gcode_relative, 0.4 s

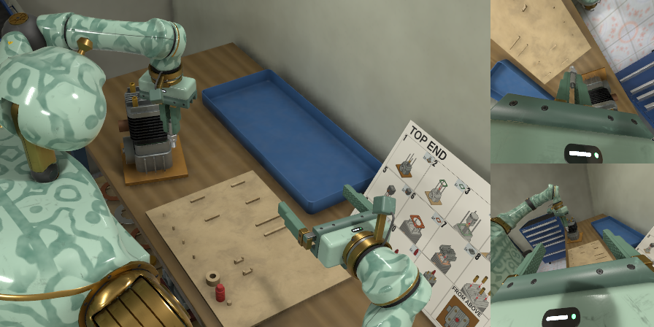R 423 -200 389, 24 97 -7, 97 -24 -9, 110. L 452 266 261, 0 -1 -100, -49 87 -1, 10. Base. Camera -153 -722 1109, 49 60 -64, 77 -64 -1

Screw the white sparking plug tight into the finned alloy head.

T2 G91 G1 X28.8 Y96.3 Z30.3 A0.1 B0.1 C33.7 S7.1
